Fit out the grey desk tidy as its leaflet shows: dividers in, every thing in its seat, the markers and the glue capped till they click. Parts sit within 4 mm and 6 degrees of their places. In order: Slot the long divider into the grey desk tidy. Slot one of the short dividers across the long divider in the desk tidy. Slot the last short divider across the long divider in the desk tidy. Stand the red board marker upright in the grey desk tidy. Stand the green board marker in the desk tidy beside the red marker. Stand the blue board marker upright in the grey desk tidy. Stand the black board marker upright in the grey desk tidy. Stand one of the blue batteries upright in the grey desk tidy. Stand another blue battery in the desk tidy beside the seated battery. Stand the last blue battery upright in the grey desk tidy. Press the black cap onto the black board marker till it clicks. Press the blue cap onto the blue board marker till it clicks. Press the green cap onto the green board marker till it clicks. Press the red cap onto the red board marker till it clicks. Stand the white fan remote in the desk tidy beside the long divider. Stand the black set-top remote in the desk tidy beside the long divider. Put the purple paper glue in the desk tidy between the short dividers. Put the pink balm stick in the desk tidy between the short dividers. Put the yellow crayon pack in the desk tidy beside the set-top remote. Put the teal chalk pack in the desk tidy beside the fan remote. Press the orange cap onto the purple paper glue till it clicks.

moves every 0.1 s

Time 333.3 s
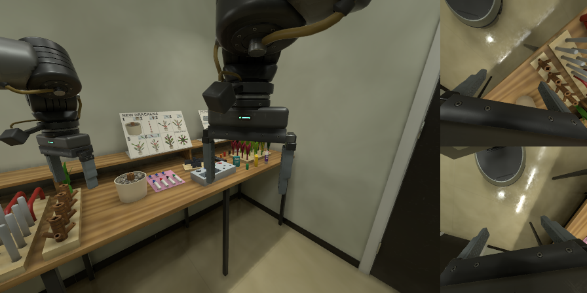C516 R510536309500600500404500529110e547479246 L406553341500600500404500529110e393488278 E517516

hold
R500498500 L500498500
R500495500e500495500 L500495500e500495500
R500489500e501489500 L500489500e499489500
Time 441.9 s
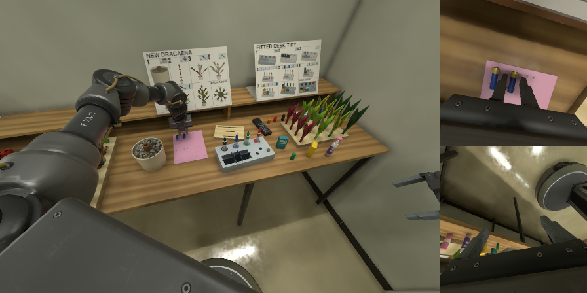C547 R650627306461591515463500407110e651549241 L447653415494597525597500525026e424557350 E522547

L500509500
L500504500500500500474
L500500500
hold
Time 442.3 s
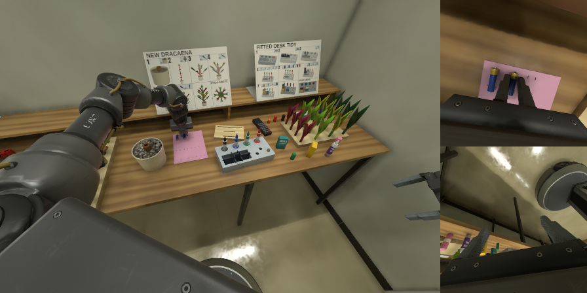C547 R650627306461591515463500407110e651549241 L447656415494597525597500525013e425558350 E522547

hold
L500499499
L501494496
L502489490
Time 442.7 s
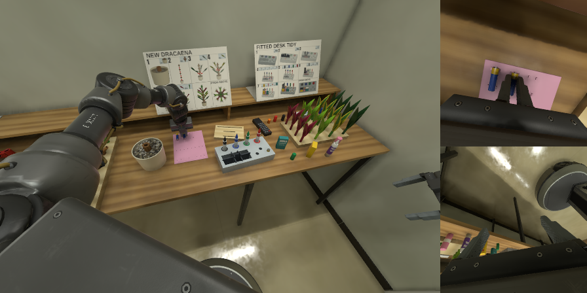C547 R650627306461591515463500407110e651549241 L447655414494597525597500525012e424558350 E522547

L506490477
L509496462
L510499456
L510501458
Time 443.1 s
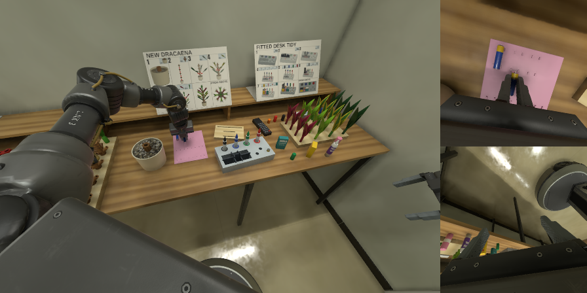C547 R650627306461591515463500407110e651549241 L450652402494596526597500525012e416554349 E522547

L508506471
L504510485
L501509495
L500504498500500500514
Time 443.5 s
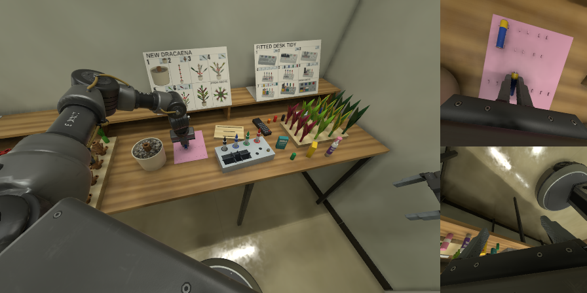C547 R650627306461591515463500407110e651549241 L452655394494597525597500525012e413555348 E522547

hold
hold
L500500500
L500501501498500499500
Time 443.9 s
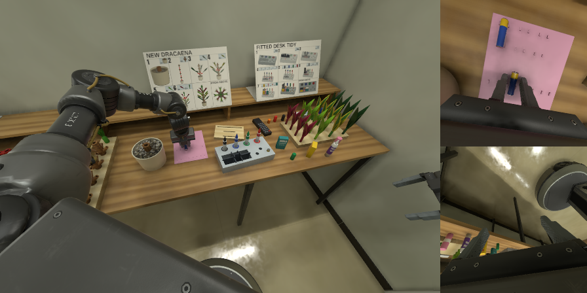C547 R650627306461591515463500407110e651549241 L452655394494596525597500525026e413555348 E522547

L499501503492500498500
L498501505484500496500
L498501507478500495500
L498501507475500494500
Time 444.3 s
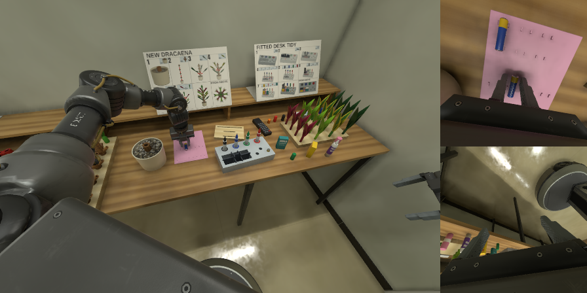C547 R650627306461591515463500407110e651549241 L451656395497599511597500525026e419556349 E522547

L499500506477500495500
L499500504481499495500
L501498504489500497500
L501497503496500498473
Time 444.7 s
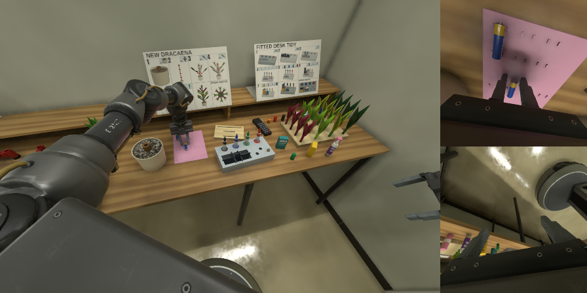C547 R650628306461591515463500407110e651549240 L451656397505598480597500525026e441564351 E522547

hold
hold
hold
L500500501
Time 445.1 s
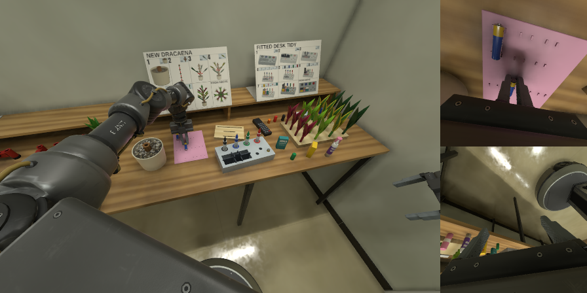C547 R650627306461591515463500407110e652549241 L451656398506598480597499525012e442565351 E522547

L500494501
L500487500
L505479497503500498500
L512472494507502495500
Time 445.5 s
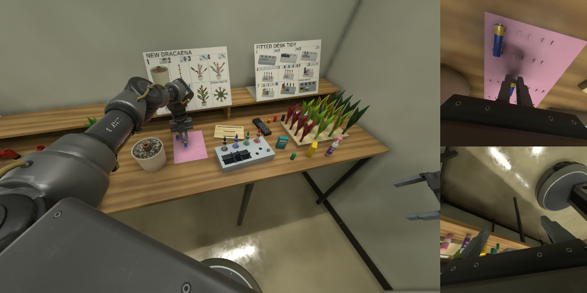C547 R650628306461591515463500407110e651549241 L452652397506598481597499525012e438560352 E522547

L521471492513503491500
L527478489518504489500e427491487
L532484487521504487500e434502484
L536485484524504486500e441511479
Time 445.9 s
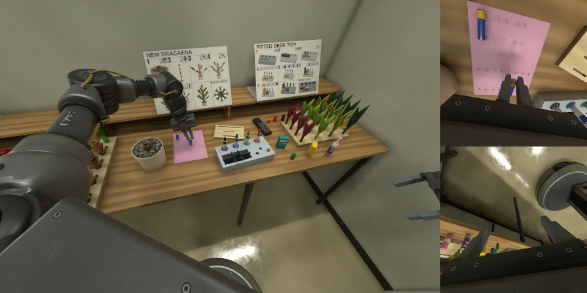C547 R650627306461591515463500407110e651549241 L462642394518598504597481517012e411554347 E522547

L539485481526504485500e450515479
L541484477528504485500e460516481
L544482475529504485500
L548481472530503487500
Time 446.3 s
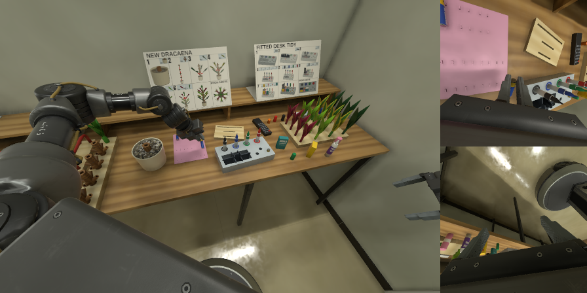C547 R650627306461591515463500407110e651549241 L476636387535587534592462503012e395560340 E522547

L552480470530502489500
L555479473529500493500
L558480478528499497500e543527515
L561483487526496502500
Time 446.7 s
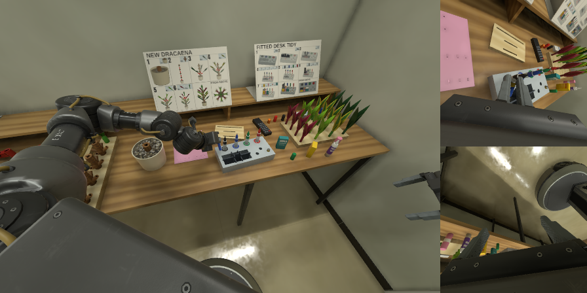C547 R650627306461591515463500407110e652549241 L499626376545559567587454482012e403569343 E522547

L561487495522494505500
L556492501517493507500
L546497505512492508500e559555492
L538502507508491509500e553547488
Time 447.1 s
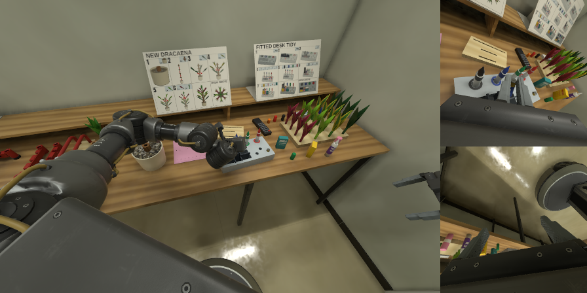C547 R650628306461591515463500407110e651549241 L521623376534544583592467480012e430586345 E522547

L541503510507489512500e565532488
L551504513507487516500
L553512513505485518500
L549516512504485517500
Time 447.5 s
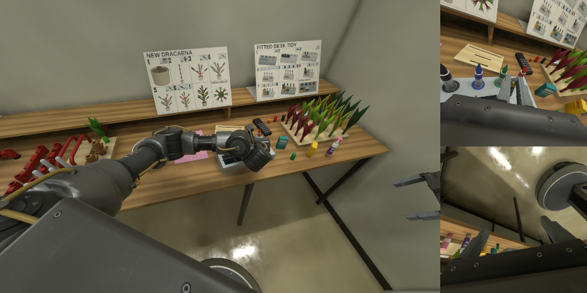C547 R650627306461591515463500407110e652549241 L537624380514541590598484492012e461596340 E522547

L533519509503489513500
L519519505502494508500
L506515503
L501508502500499501500
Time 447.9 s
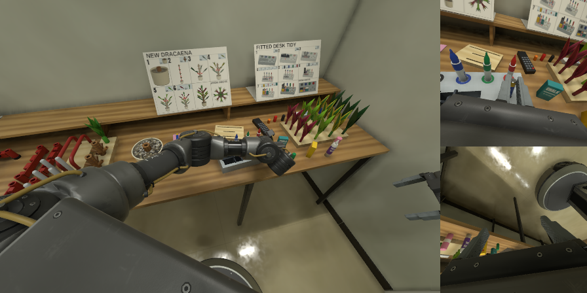C547 R650628306461591515463500407110e651549241 L549632383495539592600500506012e479594334 E522547

L500502501
hold
hold
L500500500
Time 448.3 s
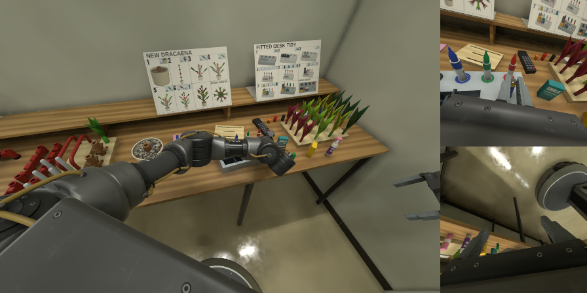C547 R650628306461591515463500407110e651549241 L549633383494539592600500506012e480594334 E522547

L500502500
L500504500
L500504501
L499502502
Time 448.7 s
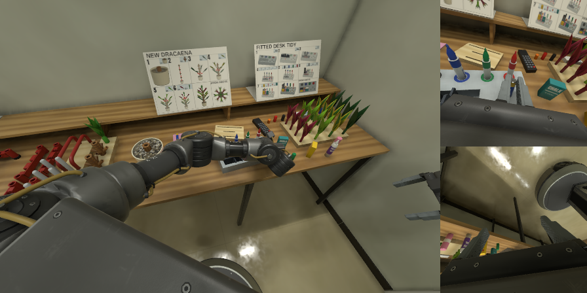C547 R650628306461591515463500407110e651549241 L549634383494539592600500506012e480594333 E522547

L499501502
L499501502
L500502501503500500500
L500502500505500500500
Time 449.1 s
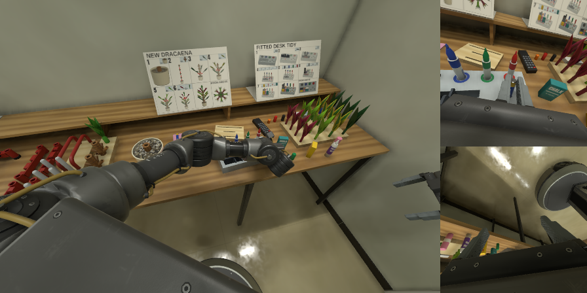C547 R650628306461591515463500407110e651549241 L549635384494537593600500506012e480593334 E522547

L500503498507500500500
L500503497507500500500
L500503496507500500500
L501502496506500500500
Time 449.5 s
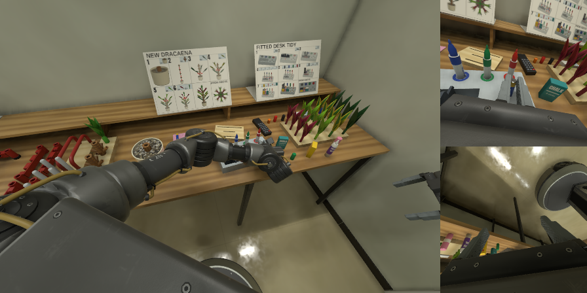C547 R650628306461591515463500407110e651549241 L549636382494528596600500506012e482592333 E522547

L501503496506500501500
L500504497506500500500
L500505497505500500500
L500505499
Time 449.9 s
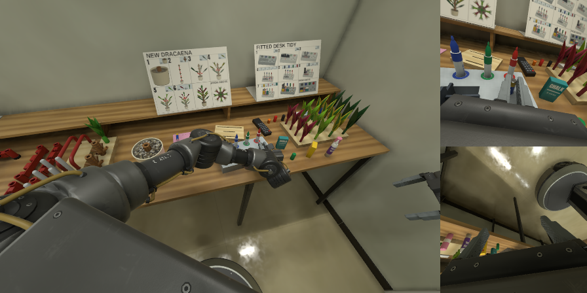C547 R650628306461591515463500407110e651549241 L549638382494520598600500507012e485592332 E522547

L500505499
L500506500
L500506499
L500506500
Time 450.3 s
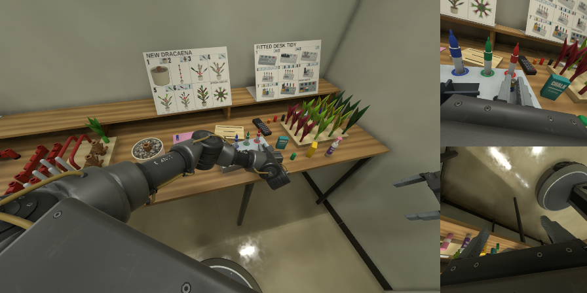C547 R650628306461591515463500407110e651549241 L549640381494520598600500506012e486592331 E522547

L500506500
L500506500
L500506500
L500505500
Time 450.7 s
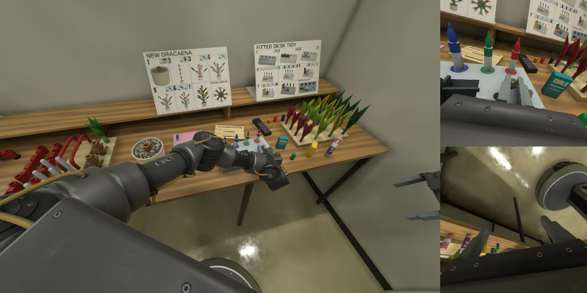C547 R650628306461591515463500407110e651549241 L549642382494520598600500506012e487593330 E522547

L500504500
hold
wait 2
L500500500500500500510
L500500500500500500506
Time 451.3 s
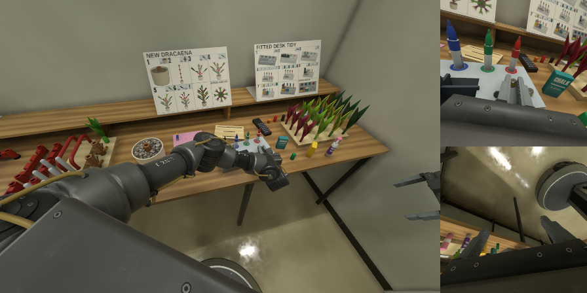C547 R650628306461591515463500407110e651549241 L549643382494520598600500506012e487593329 E522547

hold
hold
L500499500
L500495500
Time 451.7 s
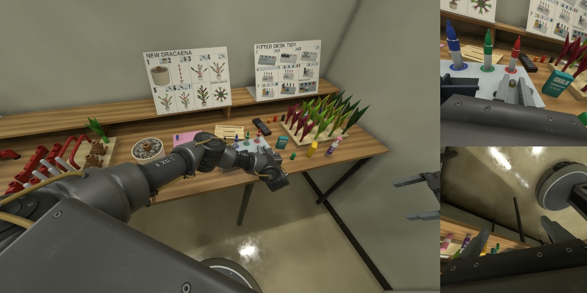C547 R650628306461591515463500407110e651549241 L549643381494520598600500506018e487593329 E522547

L498487500499501500500
L491473501498502499500
L481461503496503498500
L467456508494504496500
